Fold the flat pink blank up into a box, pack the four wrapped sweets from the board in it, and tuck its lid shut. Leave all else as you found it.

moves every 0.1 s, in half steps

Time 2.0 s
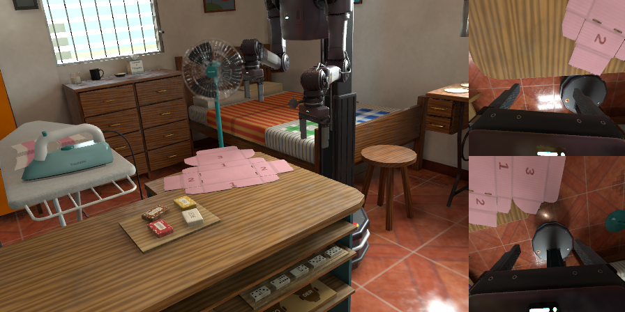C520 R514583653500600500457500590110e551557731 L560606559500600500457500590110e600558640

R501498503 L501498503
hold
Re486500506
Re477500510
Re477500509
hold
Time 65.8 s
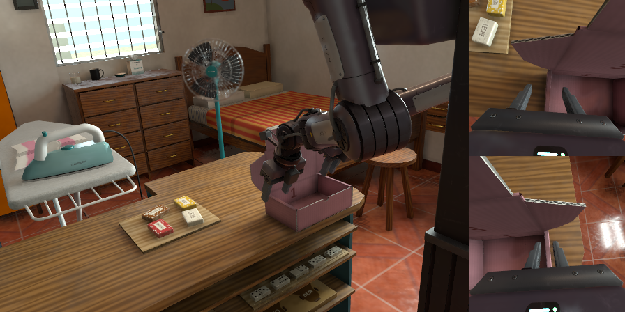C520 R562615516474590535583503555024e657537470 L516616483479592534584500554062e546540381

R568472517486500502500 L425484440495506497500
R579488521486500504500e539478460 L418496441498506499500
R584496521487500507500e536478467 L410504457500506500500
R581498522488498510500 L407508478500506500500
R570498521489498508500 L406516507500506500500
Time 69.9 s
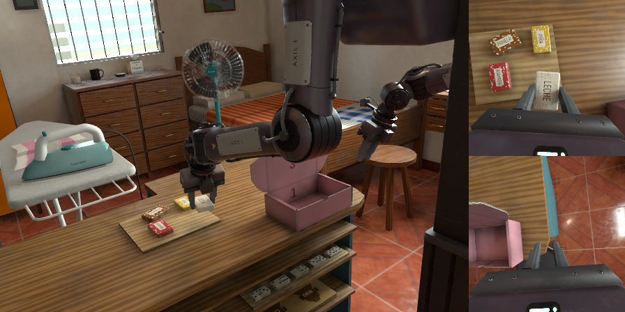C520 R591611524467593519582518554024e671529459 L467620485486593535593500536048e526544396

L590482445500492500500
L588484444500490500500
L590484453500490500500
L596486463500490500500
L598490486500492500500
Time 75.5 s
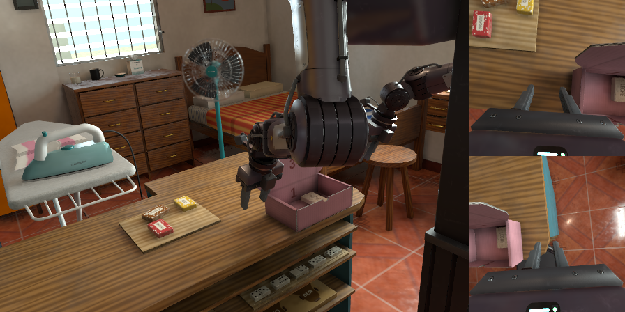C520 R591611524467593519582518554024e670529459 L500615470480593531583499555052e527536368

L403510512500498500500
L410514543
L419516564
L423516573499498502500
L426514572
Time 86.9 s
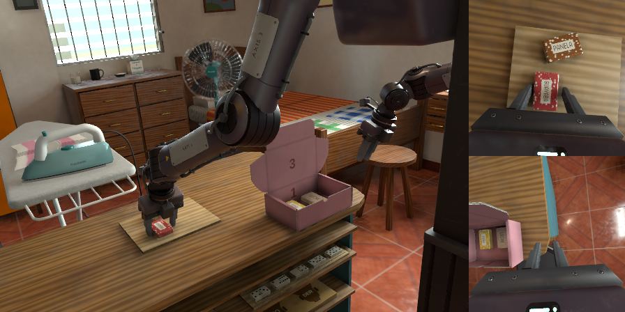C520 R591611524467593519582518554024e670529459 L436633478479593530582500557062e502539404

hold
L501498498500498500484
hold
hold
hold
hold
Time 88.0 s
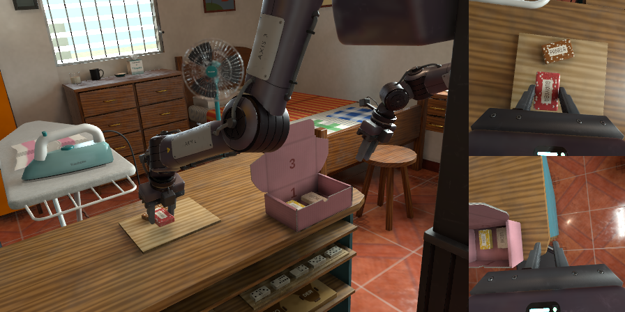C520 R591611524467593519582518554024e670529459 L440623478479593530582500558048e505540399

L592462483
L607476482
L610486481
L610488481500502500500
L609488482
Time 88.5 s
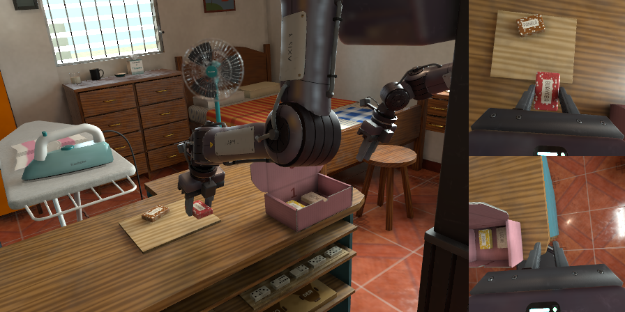C520 R591611524467593519582518554024e670529459 L468617472479593530582500557048e521541382

L608488480
L607488482
L608488489500502500500
L606490504
L602494524
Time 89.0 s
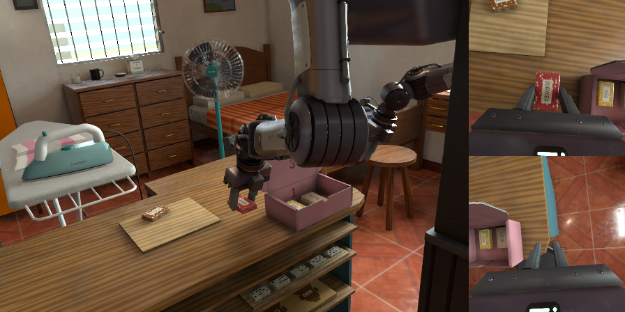C520 R591611524467593519582518554024e670529459 L498614470479593530583500556048e527536369

L598496542
L594498554500502500500
L593498560
L591498559
L591498559
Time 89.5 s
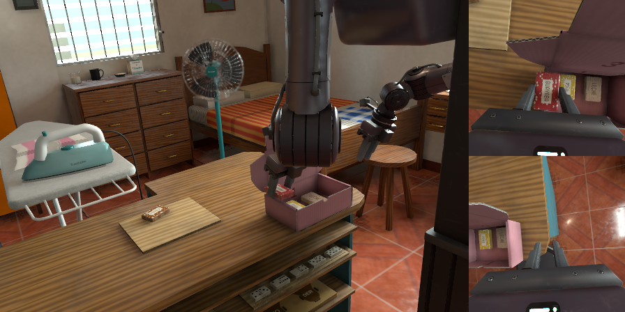C520 R591611524467593519582518554024e670529459 L521614484479593531583500555048e523541382

L591498559
L591498559501502498500
L591498559
L580510553
L562532546
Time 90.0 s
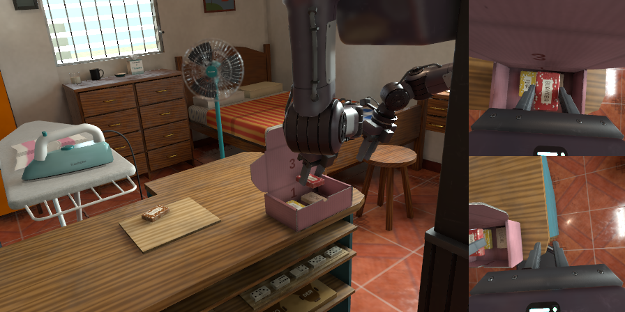C520 R591611524467593519582518554024e670529459 L547616501480593531584500555048e530545403

L536542530
L513536514
L501530503
L498532499
L501532498
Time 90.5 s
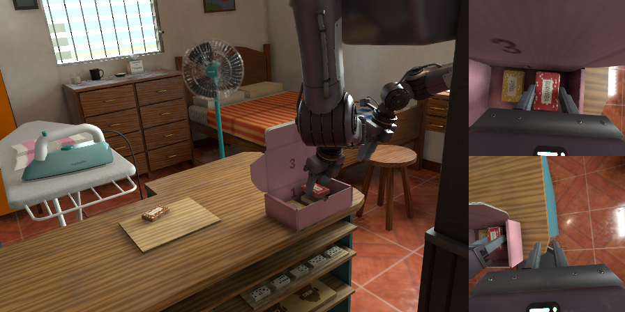C520 R591611524467593519582518554024e670529459 L550627505480593531584500555048e537544409

L501526498
L501518498
hold
hold
hold
hold
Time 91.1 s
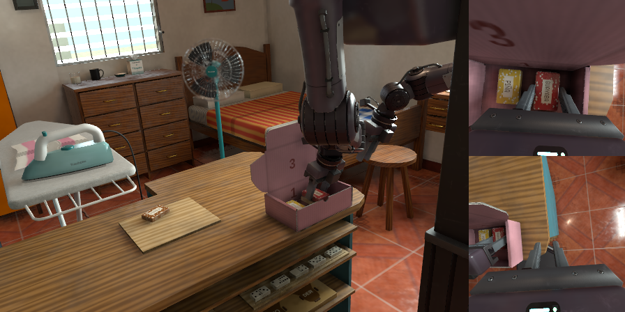C520 R591611524467593519582518554024e670529459 L550630505480593531584500555048e538544411

hold
L499498497502500501504
hold
L501498498500500500500
hold
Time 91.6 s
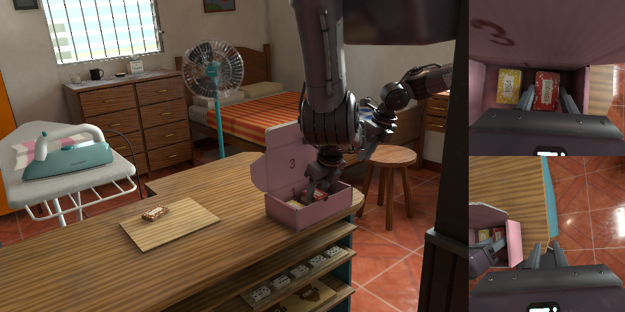C520 R591611524467593519582518554024e670529459 L550630505480593531584500555052e538544410

hold
L499500497
L499494497
L500466496
L497438492
L483428480
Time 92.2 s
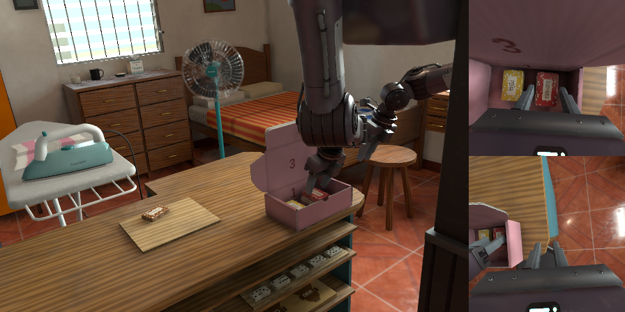C520 R591611524467593519582518554024e670529459 L550623505480593531584500554052e536544408

L464436465502498501500e452504463
L438462450503496504500
L419486439503494504500
L409498436504494502500
L411500437504494502500
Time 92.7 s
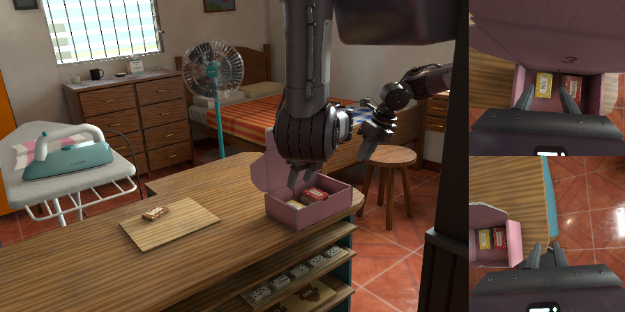C520 R591611524467593519582518554024e670529459 L533614492478592533582500557052e525544392

L412500436503494504500
L412500436503494504500
L412500436504494502500
L411500437504496502500
L407502444503496504500
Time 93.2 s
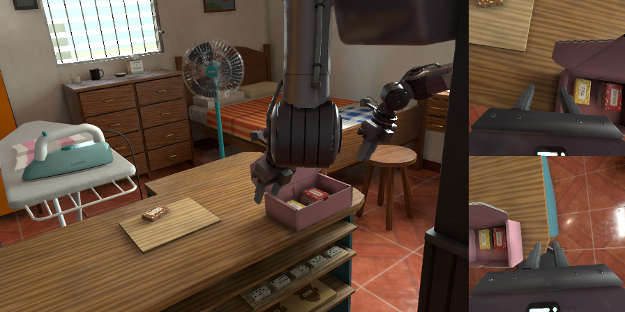C520 R591611524467593519582518554024e670529459 L509614475474590534579500561052e521537372

L403504456503494504500
L401506482504492502500
L399510508503492504500
L399514528504492505500e480518542
L402516541504492505500e476520555
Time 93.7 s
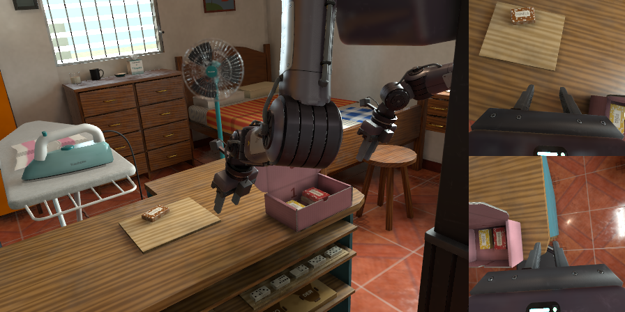C520 R591611524467593519582518554024e670529459 L481617473469588535575500567052e519537372

L403516544504492505500e474520563
L405514543504492505500
L406514541503492504500
L405514543504492502500
L403514542504492505500
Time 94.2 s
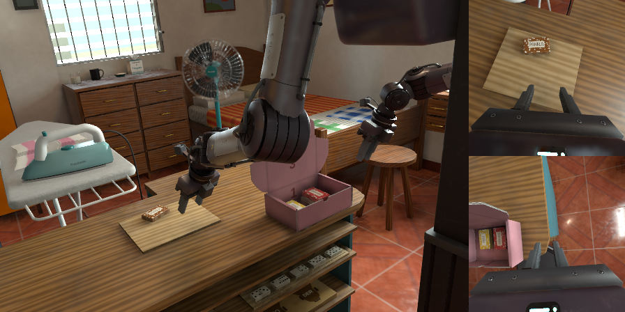C520 R591611524467593519582518554024e670529459 L455622486463586535569500572052e511541391

L408514542504492505500
L417512538503494504500
L432508530503496504500
L463502514
L490498502502498501500
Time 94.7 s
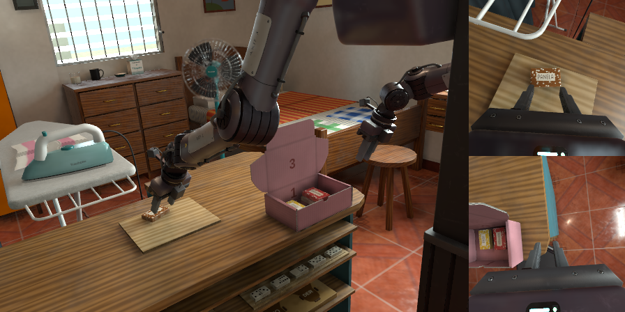C520 R591611524467593519582518554024e670529459 L435625496459584535566500575052e502539408

hold
hold
L499504502500496500537
L495510504500492500500
L495512506500492500500
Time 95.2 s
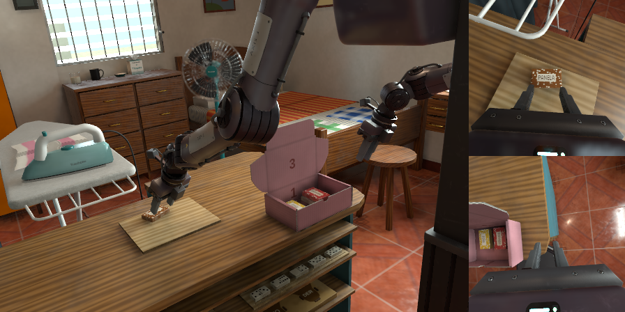C520 R591611524467593519582518554024e670529459 L434626496458584534563500578052e502539410

L493512505500492500500
L491518504500494500500
L487522507
L487524507
L490520506
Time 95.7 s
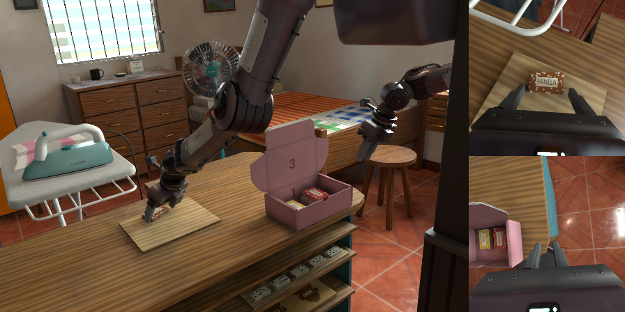C520 R591611524467593519582518554024e670529459 L431632498457584533560500580089e500537419

L495510502
L500500500
hold
hold
L501500498500500500484
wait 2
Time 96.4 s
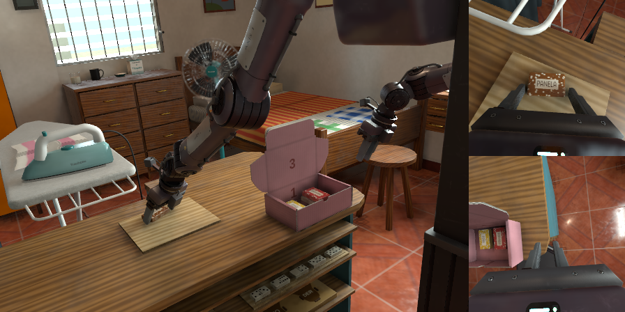C520 R591611524467593519582518554024e670529459 L431633499456584533560500580089e500536421

hold
hold
hold
L509486491
L524460481
